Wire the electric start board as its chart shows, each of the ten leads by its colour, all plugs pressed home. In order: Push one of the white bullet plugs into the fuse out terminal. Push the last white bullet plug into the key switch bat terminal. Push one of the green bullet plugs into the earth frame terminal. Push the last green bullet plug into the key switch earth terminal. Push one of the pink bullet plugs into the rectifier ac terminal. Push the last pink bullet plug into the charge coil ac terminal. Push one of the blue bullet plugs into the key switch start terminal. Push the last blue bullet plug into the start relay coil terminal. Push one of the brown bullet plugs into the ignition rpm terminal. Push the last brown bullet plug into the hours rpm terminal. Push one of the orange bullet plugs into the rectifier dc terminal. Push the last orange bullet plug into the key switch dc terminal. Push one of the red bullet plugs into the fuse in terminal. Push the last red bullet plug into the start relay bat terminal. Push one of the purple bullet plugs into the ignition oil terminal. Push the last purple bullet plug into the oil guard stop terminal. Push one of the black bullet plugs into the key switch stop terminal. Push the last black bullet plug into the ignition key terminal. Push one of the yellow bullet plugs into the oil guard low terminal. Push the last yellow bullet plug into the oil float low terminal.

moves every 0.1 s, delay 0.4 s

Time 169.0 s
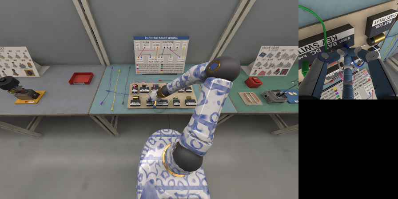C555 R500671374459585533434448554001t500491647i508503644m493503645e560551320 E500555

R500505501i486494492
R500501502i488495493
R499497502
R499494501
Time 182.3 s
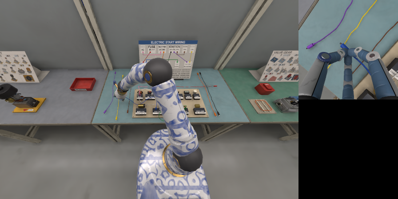C555 R440662370470589533594521529000t500492647i507503644m493503644e504548313 E500555

R539493477505479470500
R542493477503480470500
R543494477501482472500
R540500478500486477500
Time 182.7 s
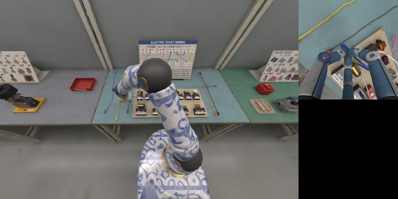C555 R456659362497592539580479556000t500492647i507503644m493503644e501542301 E500555

R533505481500491484500
R521508489499495491500
R508509496
R502506499
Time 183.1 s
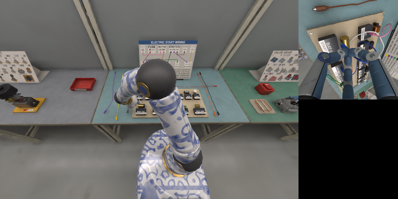C555 R477657352521587545547451573000t500492647i507503644m493503644e502538294 E500555

hold
R500500500500500499500
hold
hold
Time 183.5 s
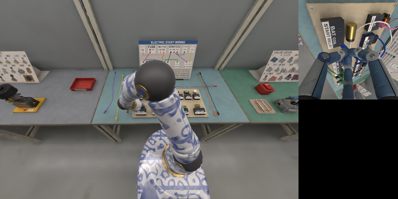C555 R480660350524586545542449575000t500492647i507503644m493503644e501538294 E500555

hold
R501503501501500500500e500502504
R501508503
R502511505502500500500
